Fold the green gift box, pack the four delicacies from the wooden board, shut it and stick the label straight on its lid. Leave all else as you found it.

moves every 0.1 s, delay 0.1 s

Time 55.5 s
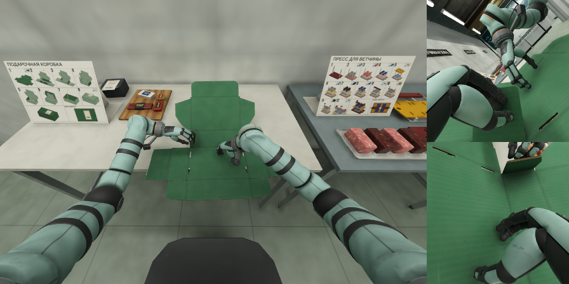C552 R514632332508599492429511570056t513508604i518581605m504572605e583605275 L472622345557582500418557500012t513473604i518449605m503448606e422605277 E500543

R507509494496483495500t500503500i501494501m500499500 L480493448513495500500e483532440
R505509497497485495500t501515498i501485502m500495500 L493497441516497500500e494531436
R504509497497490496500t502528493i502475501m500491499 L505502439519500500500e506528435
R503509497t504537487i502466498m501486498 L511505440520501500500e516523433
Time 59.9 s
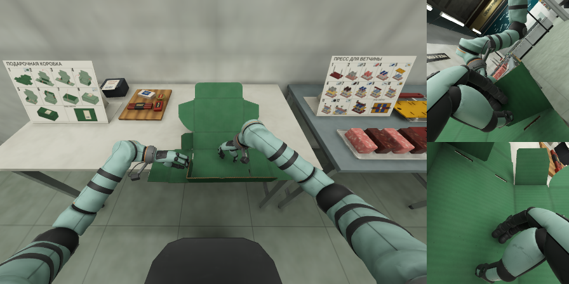C552 R516632331513599493415514550044t512511605i518567606m503568605e585602277 L473622315557582502418557497011t513473604i518449605m503450605e401611251 E500543

Lm500499500
Rm500498501
L501499500i500499500
Ri502508501
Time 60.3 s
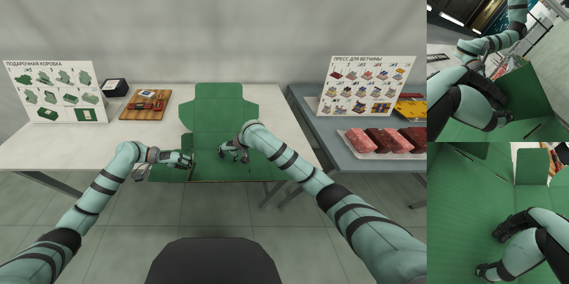C552 R516632331513599493415514550044t512511605i518567605m503568605e585602277 L475622314558582502418558497011t513473604i518449605m503449605e402611251 E500543

L501499499
L502498499
Ri501509500
hold
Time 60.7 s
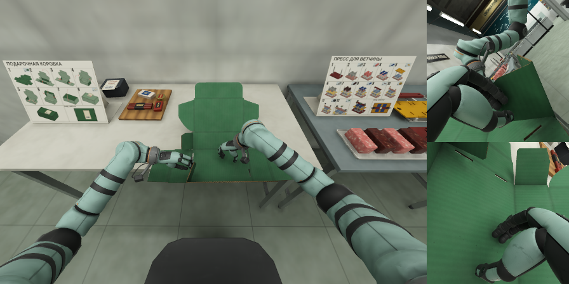C552 R516632331513599493415514550044t512511605i518567606m503568605e585602277 L475621314558582502418558497011t513473604i518450605m503448605e402611251 E500543

Li500498501
hold
R501509500 L499499501
R497509503i502510500 L495499505
R493509507 L492499509
